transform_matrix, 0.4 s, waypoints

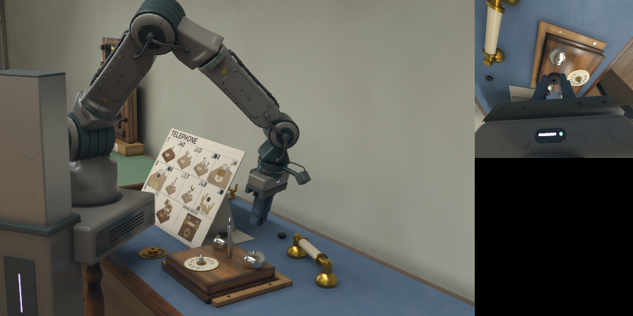R 118 -427 159, 5 22 -97, -97 26 1, 25. Base. Camera -1119 -805 606, 92 32 -23, 34 -94 2
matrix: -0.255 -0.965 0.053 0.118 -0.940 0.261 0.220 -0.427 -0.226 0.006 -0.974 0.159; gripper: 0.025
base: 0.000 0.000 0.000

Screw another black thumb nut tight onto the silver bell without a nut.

matrix: -0.130 -0.991 0.024 0.105 -0.965 0.132 0.225 -0.420 -0.226 0.006 -0.974 0.130; gripper: 0.000
